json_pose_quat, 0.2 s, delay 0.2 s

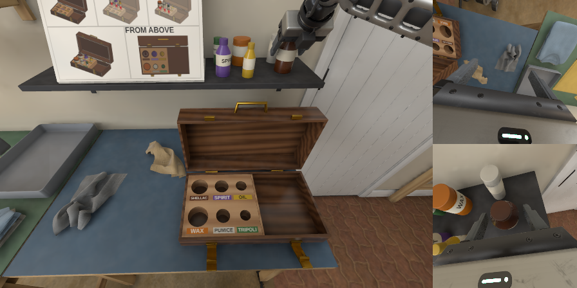R 680 -214 401, 67 2 -74, 3 -100 0, 75. L 292 385 382, 0 0 -100, -3 100 0, 110. Base. Head 0 45. Camera 121 0 560, 71 0 -71, 0 -100 0
{"right": {"position": [0.680, -0.214, 0.401], "rotation": [0.006, -0.933, -0.016, -0.359], "gripper": 0.075}, "left": {"position": [0.292, 0.385, 0.382], "rotation": [0.000, -0.013, 1.000, -0.002], "gripper": 0.110}, "base": [0.000, 0.000, 0.000], "head": [0.001, 0.787]}

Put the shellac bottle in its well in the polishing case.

{"right": {"gripper": 0.065}, "head": [0.001, 0.785]}
